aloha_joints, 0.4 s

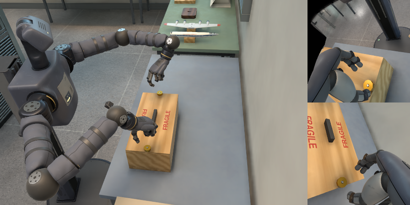R joints 87 71 -75 120 87 -66 13, 483 -244 238, 0 -1 -100, 80 59 0, 50, tips 15 14 124, 23 79 125, 6 80 125, -10 40 61, -22 40 57. L joints 92 29 -85 63 125 -106 -101, 543 157 223, 0 0 -100, 80 60 0, 51, tips 15 -14 124, 24 -80 125, 6 -79 126, -10 -40 62, -21 -39 56. Torso joints 672. Base. Camera 573 -971 1054, -4 75 -66, 100 -1 -7
[1.609, 0.498, -1.485, 1.096, 2.185, -1.851, -1.766, 0.53, 0.015, -0.014, 0.124, 0.024, -0.080, 0.125, 0.006, -0.079, 0.126, -0.010, -0.040, 0.062, -0.021, -0.039, 0.056, 1.519, 1.246, -1.304, 2.091, 1.519, -1.143, 0.232, 0.52, 0.015, 0.014, 0.124, 0.023, 0.079, 0.125, 0.006, 0.080, 0.125, -0.010, 0.040, 0.061, -0.022, 0.040, 0.057, 0.672, 0.000, 0.000, 0.000]

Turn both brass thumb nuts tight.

[1.624, 0.666, -1.438, 1.268, 2.218, -1.708, -1.465, 0.53, 0.015, -0.014, 0.124, 0.024, -0.080, 0.125, 0.006, -0.080, 0.126, -0.010, -0.040, 0.065, -0.021, -0.039, 0.058, 1.534, 1.246, -1.291, 2.088, 1.526, -1.164, 0.247, 0.52, 0.015, 0.014, 0.125, 0.023, 0.079, 0.125, 0.006, 0.080, 0.125, -0.010, 0.040, 0.064, -0.022, 0.040, 0.059, 0.672, 0.000, 0.000, 0.000]
